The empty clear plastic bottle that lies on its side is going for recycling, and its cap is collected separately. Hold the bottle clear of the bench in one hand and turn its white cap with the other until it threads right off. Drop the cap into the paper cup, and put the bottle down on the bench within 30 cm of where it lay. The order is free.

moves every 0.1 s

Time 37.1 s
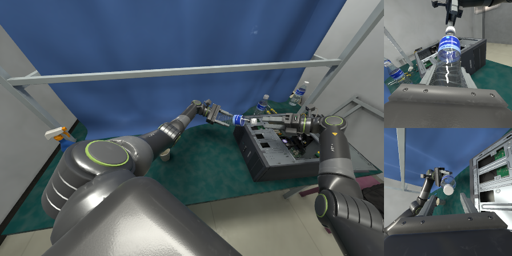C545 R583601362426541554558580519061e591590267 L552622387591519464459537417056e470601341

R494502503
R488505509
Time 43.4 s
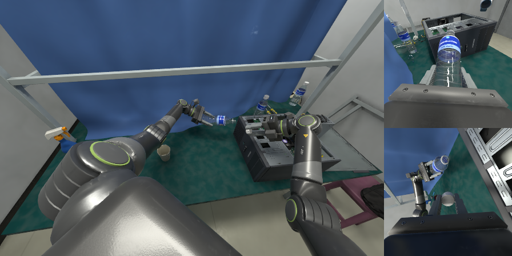C545 R563610356433560544556580477030e575601267 L528636400589543485476516404056e453604340

R491501495 L472537523492473514500
L476539523493472512500
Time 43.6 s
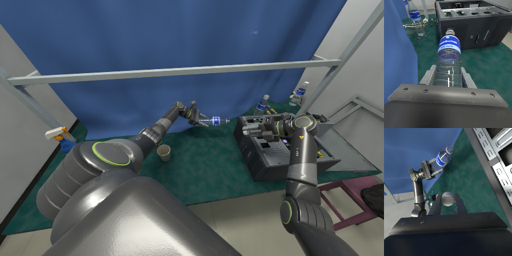C545 R560610356433560544557579479030e573603266 L522644406586552499494508400056e449606338

R500500499 L480541518494474509500
R500499499 L483540513495478506500
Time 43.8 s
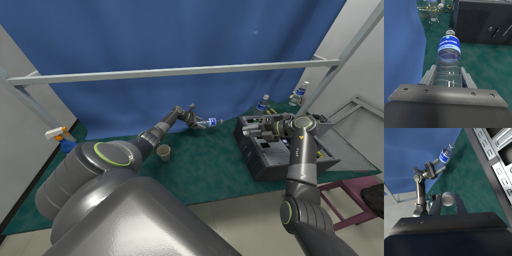C545 R560611356433560544557579479030e573603266 L517653411581558513514503401056e447609335

L488535507496485504500
L493528503498492502500
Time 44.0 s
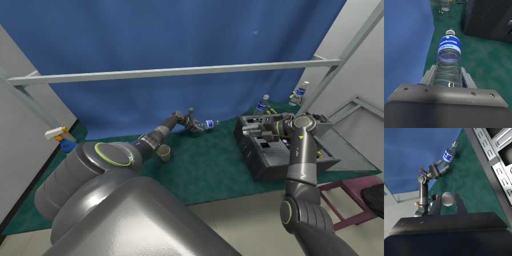C545 R560611356433560544557579479030e573603266 L514661413577561520526500403056e448610334

L497521500500496501500
L499515499500498501500
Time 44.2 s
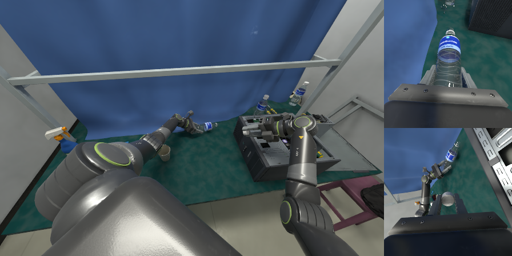C545 R560611356433560544557579479030e573603266 L513667413576561523529500404056e450611334

L500507498
L500501498
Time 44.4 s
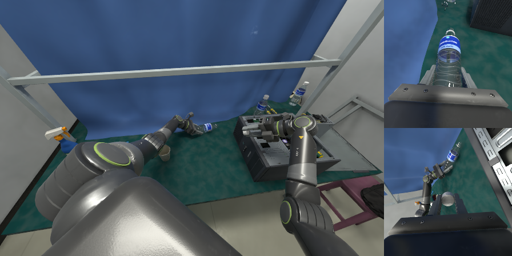C545 R560611356433560544557579479030e573603266 L513669413575562523529500404056e451610334

hold
hold
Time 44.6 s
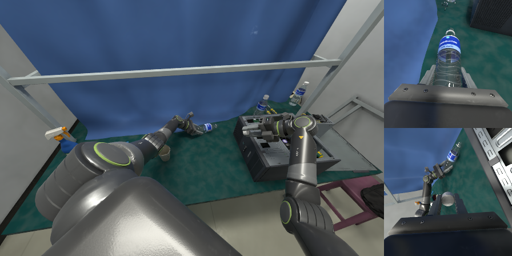C545 R560611356433560544557579479030e573603267 L513669413575562523529500404056e451610334

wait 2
R500500499
hold
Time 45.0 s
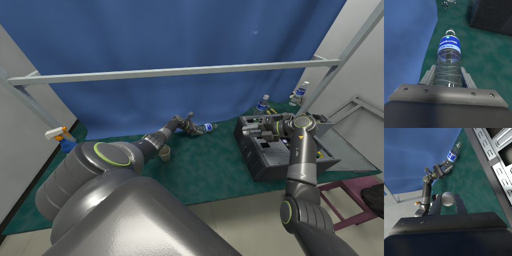C545 R560611356433560544557579479030e573603267 L513669413575561523529500404056e451610334

hold
hold
L500498498500500500525
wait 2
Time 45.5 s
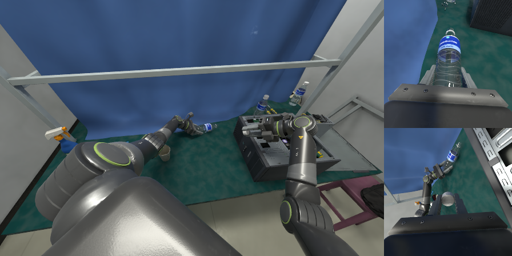C545 R560611356433560544557579479030e573603267 L513669413576561523529500404056e451610334

hold
hold
